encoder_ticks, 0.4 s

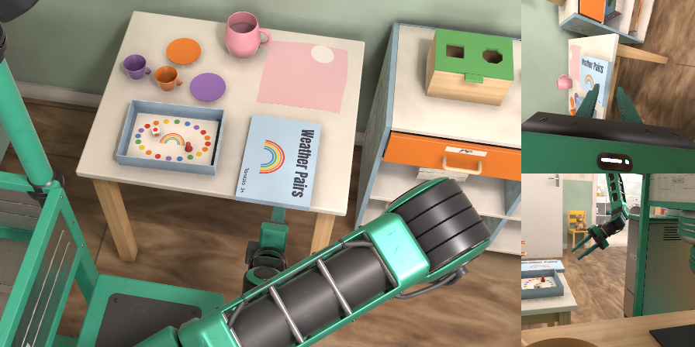R joints -36 74 13 135 -50 -53 1, 410 446 63, -1 80 -61, 0 -61 -80, 42. Camera 454 -196 1287, -7 52 -85, 99 16 2
1634,2885,2195,3587,1480,1449,2061,42

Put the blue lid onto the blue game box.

1733,3131,2269,3476,1241,1514,1679,42
